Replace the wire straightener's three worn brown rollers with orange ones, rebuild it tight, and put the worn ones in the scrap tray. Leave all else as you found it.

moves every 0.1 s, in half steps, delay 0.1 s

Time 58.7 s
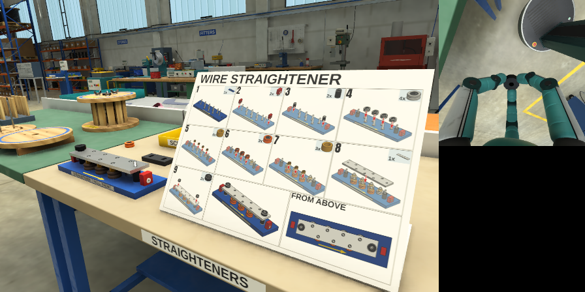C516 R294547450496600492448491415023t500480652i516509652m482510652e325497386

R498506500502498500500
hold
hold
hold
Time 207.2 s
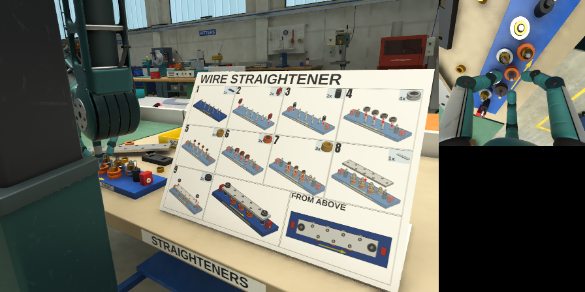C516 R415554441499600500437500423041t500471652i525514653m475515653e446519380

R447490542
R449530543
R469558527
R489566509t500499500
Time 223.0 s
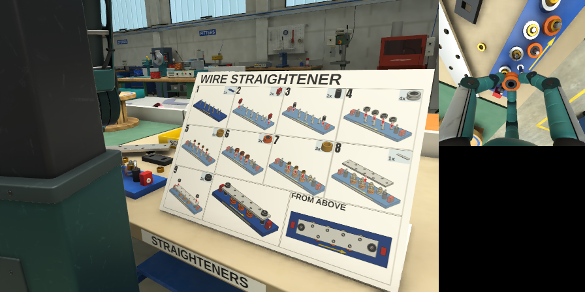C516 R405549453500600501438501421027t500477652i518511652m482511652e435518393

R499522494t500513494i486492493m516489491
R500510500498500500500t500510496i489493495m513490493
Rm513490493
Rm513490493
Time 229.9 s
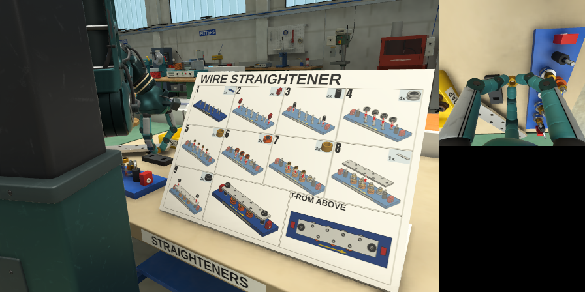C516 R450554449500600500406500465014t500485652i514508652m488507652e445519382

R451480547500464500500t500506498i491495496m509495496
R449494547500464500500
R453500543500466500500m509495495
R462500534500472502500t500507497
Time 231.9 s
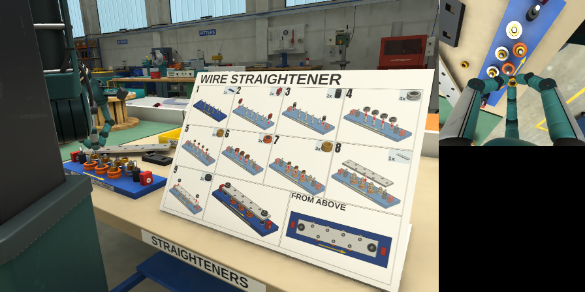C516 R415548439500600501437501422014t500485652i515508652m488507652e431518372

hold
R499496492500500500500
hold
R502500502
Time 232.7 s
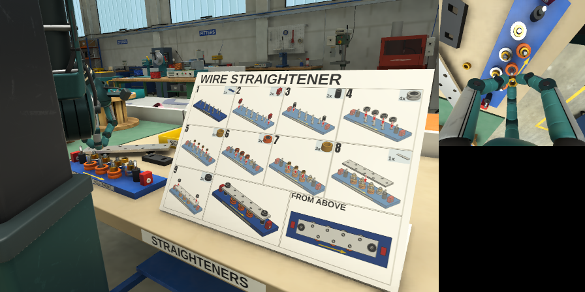C516 R416548441500600500437500423014t500485652i515508652m488507652e431518373

R500520500
R500528502
R502526504
R500516502i490493495
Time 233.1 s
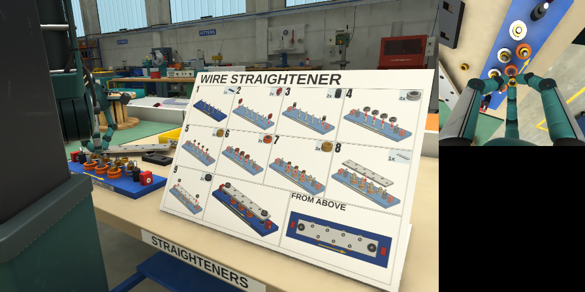C516 R416552440500600500437500423014t500485652i515508652m488507652e432518372

Ri490493495
Rt500508496i490493495
Rt500507496i491493495m509496495
Ri491493495
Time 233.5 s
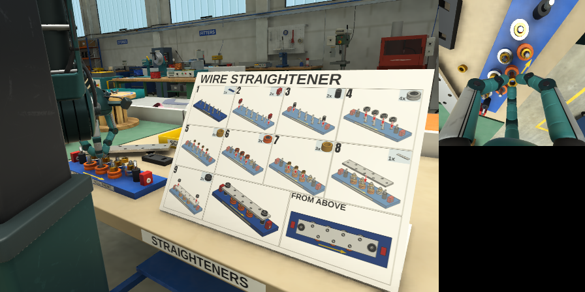C516 R416554440500600500437500423014t500485652i515508652m488507652e432518371

R500502502t500507497i491493495
R500506502500498500500i491493495m509496496
R498510502i491493495m509496496
R500514500i491493495m509496496
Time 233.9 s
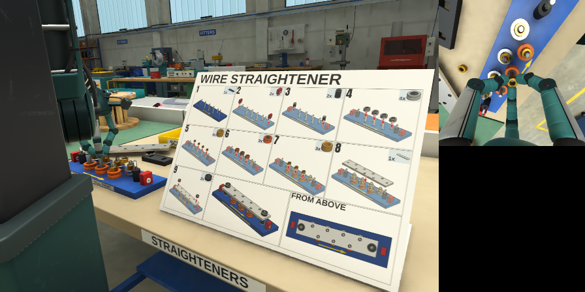C516 R416554441500600500437500422014t500485652i515508652m487507652e432518371

R500518500i491493495
R500522500i491493495
R500524500i491493495m509496495
R500522500i491493495m509496495
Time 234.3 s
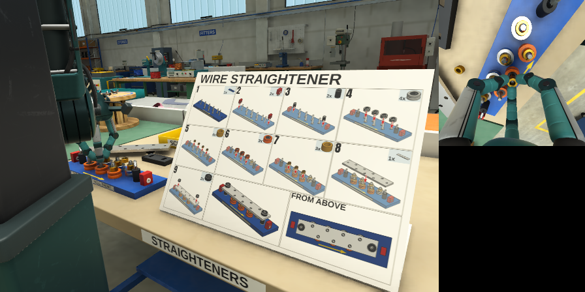C516 R416558441500600500437500422014t500485652i515508652m487507652e433518370

R502514500i491493495m509496496
Ri491493495m509496496
Ri491493495m509496496
Ri491493495m509496495
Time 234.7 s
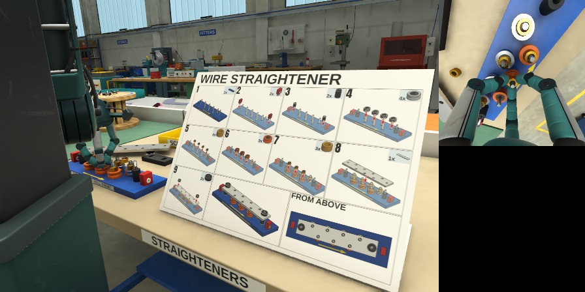C516 R416561441500600500438500422014t500485652i515508652m487507652e433518370

Ri491493495m510496495
Ri491493495m510496496
Rt500503499i495496498m505498498
Rt500499500i499500500m500500501
Ri501500500m499500500
Rt500499500i501501500m499501500
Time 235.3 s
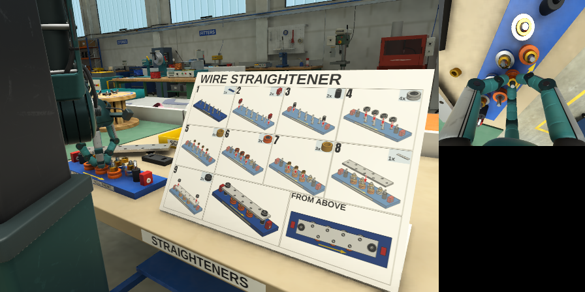C516 R416561441500600500437500422015t500485652i515509653m487508653e433518369

R500496500t500498500i502501500m498501499
R500490500t500497499i503501499m498501499
R500476500t500491500i507504500m492505499
R500460500t500491500m492505500
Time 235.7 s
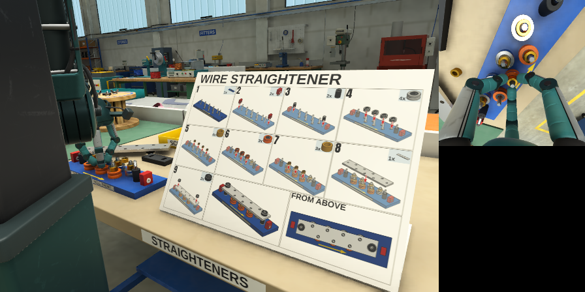C516 R416560441500600500437500422020t500482652i517510652m484509652e433518370

R500450514500504500500
R506448539500512500500
R511460566500520500500
R515480586500524500500
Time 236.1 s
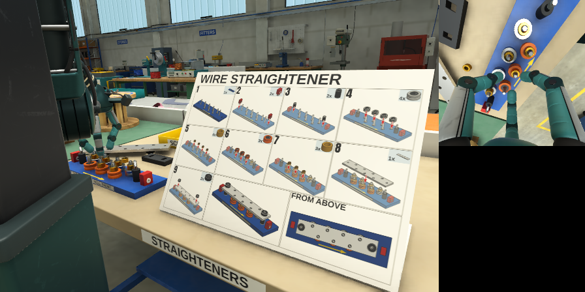C516 R416551444500600500435500424037t500473652i523513653m477513652e431517375

R515494596500528500500
R517500599500528500500
R516514588500526500500
R512538570500520498500
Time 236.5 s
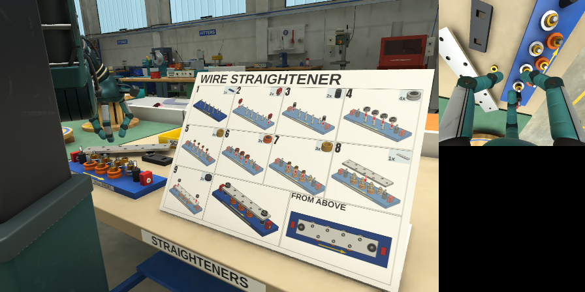C516 R419548463499600500422499438037t500473652i523513653m476514652e426512393

R507550545502514498500
R504544521
R501528506502502500500
R500514500
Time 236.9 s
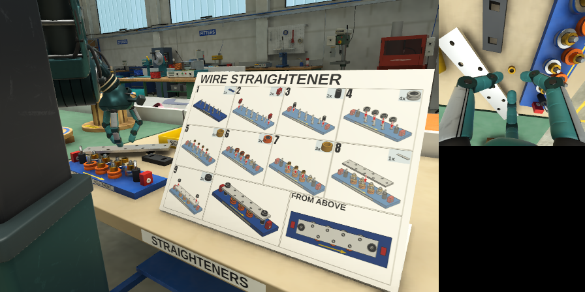C516 R421556473500600500416500446037t500473652i523513653m476514652e425508401

hold
hold
hold
R500512498
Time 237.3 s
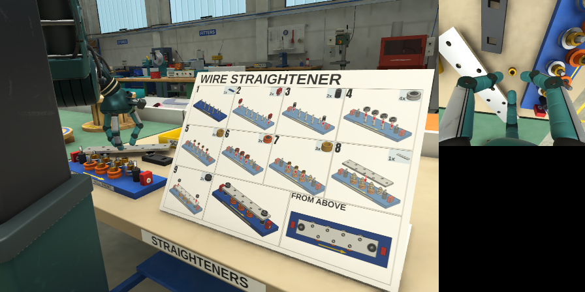C516 R421558473500600500416500446037t500473652i523513653m476514652e425508401

R500524496
R500538496
R500542498
R500540500
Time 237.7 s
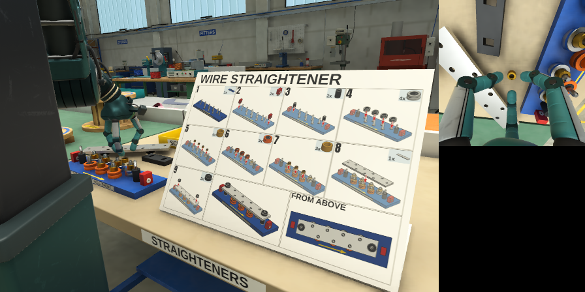C516 R421564473500600500416500446037t500473652i523513653m476514652e425508400

R500532500
R500516500
R500506500
hold
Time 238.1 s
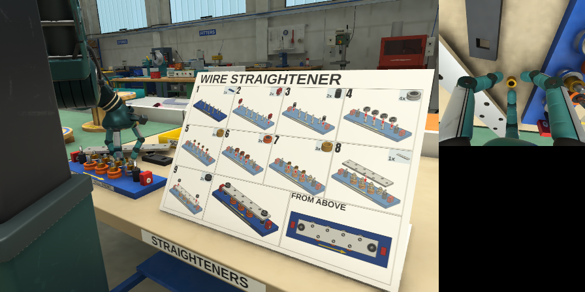C516 R421569473500600500416500446037t500473652i523513653m476514652e425508400

hold
Rt500502500i497498500m502499500
Rt500504500i495497500m504498500
Rm504498500
Rt500504501i495497500m504497500
Rt500504501i495497500m504497500
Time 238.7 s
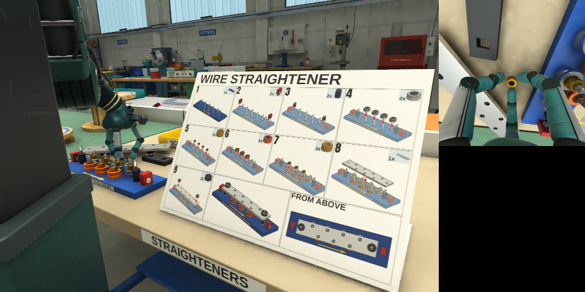C516 R421569473500600500416500446029t500477652i519511653m480512652e425508400

Rt500505500i495497500m504497500
Rt500506500i495497500m504497500
R500498500t500506500i495497500m505497500
R500484500t500505500i495497500m505497500
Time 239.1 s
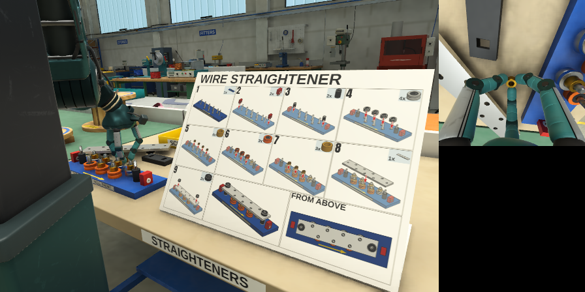C516 R421569473500600500416500446017t500483653i514508653m484509653e425508400

R500464498t500503498i496498497m504498498
R496438496t500507496i491495494m509495495
R491418487500496500500t500510494i486492491m514492491
R477418469500488500500t500511494
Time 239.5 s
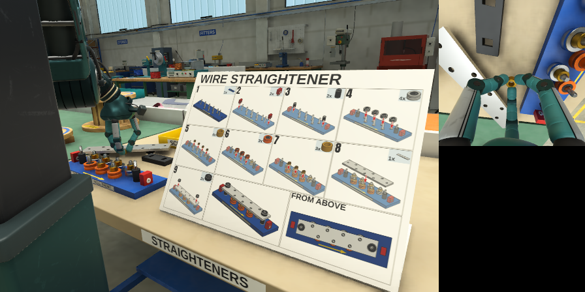C516 R421560472500600500416500446014t500484652i512507652m485508653e425509400

R464434448498478500500t500510495i486492492m514492492
R452460428498472500500
R445482419498468500500
R447504420498468500500
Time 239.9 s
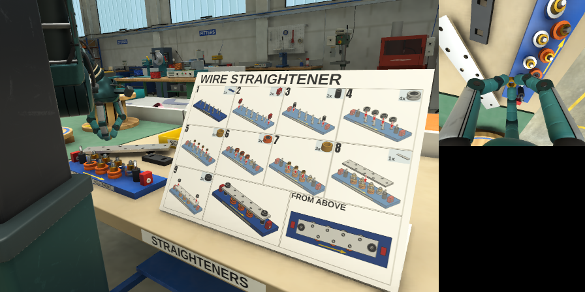C516 R413548461500600501425500434013t500485652i512507652m486508652e424511393

R453516432500472500500
R471526456500482502500
R486530482
R496522498
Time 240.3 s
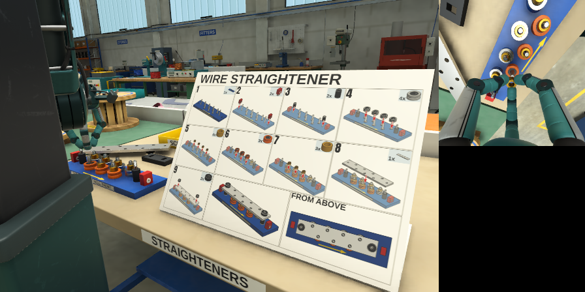C516 R405552449500600501437501422013t500485652i512507652m486508652e425515382

R500508502498500500500
hold
hold
R502504498
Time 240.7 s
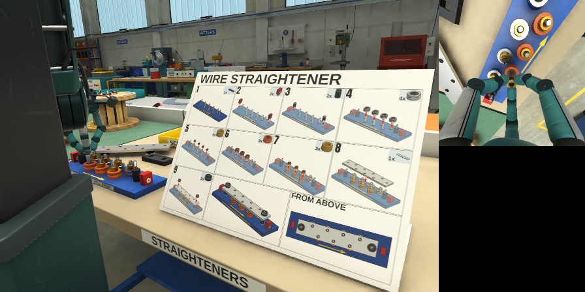C516 R405553449500600500437500422013t500485652i512507652m486508652e425516381

R502510500
R502514500
R502514500
R500518500
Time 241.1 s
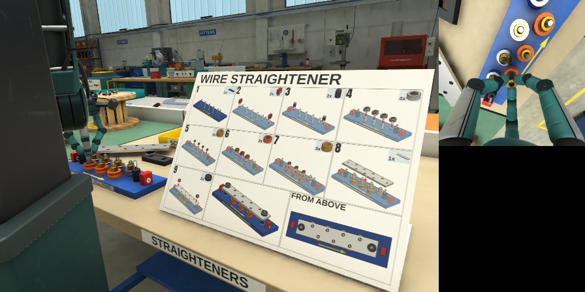C516 R405555449500600500437500422013t500485652i512507652m486508652e426516381

R500522500
R500522500
R500522500
R500514500
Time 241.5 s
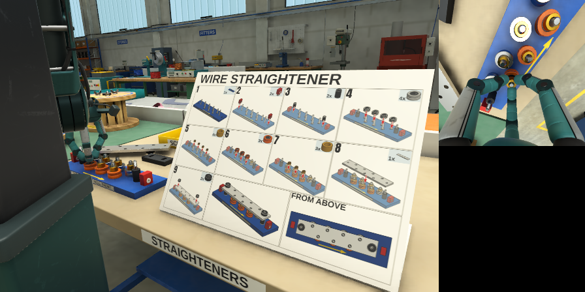C516 R405560449500600500437500422013t500485652i512507652m486508652e426516380

hold
Ri486493493m514492492
Ri486493493
Rt500507497i490495495m511494494
Rt500502499i496498498m504498498
Rt500499500i501500500m499500500
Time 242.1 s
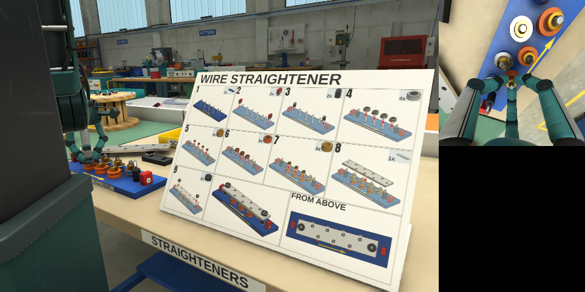C516 R405561449500600500437500422014t500485652i512507652m485508652e426516380

Rt500499500i501501500
R500500500t500498500i502501500m499501500
R500494500t500498500m498501500
R500484500t500494500i506504500m495503500
R500466500t500489500i511506500m491505500
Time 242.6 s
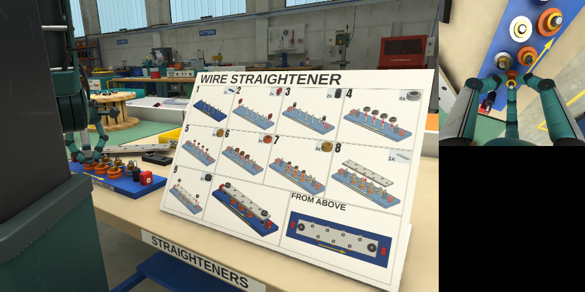C516 R405560449500600500437500422020t500482652i514508653m483510653e426516379

R502452504500498500500t500485500i515508500m487507500
R509448525500488500500t500483500i516509500m485509500
R517452550500478500500t500482500i516510500m484509500
R522470571500468500500t500482500i516510500m484509500
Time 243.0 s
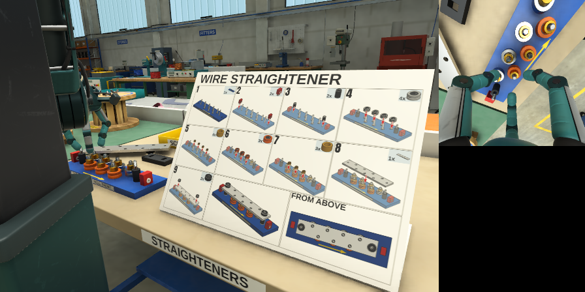C516 R406551452500600500441500419055t500464652i530517653m469518653e425515382

R525488581500462500500t500483500i516509500m485509500
R529498584500460500500t500489500m490506500
R529498584502462500500t500495500
R527500583502462500500
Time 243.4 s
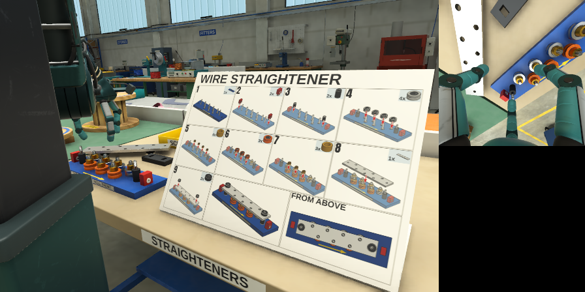C516 R412548468500600499464499407093t500445653i547527653m453527653e426512392

R527502583502462500500
R525516579502462500500
R522532571502466500500
R515542544502478502500
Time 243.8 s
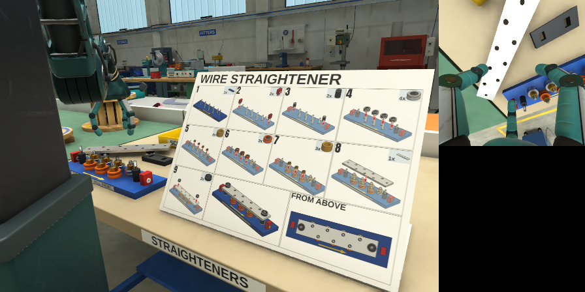C516 R417550485501600499490499400095t500444653i548528653m452528653e428507403

R506540519
R500526500
R498510498
hold
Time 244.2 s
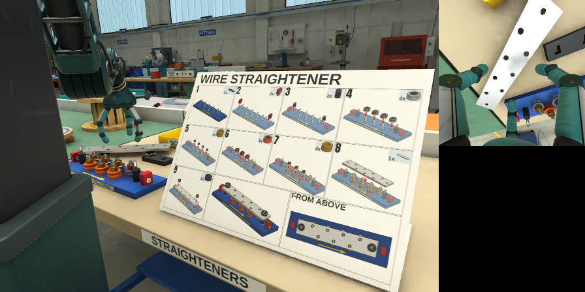C516 R418557489500600500497500400095t500444653i548528653m452528653e429505407

hold
R500512500
R500522502
R500534500
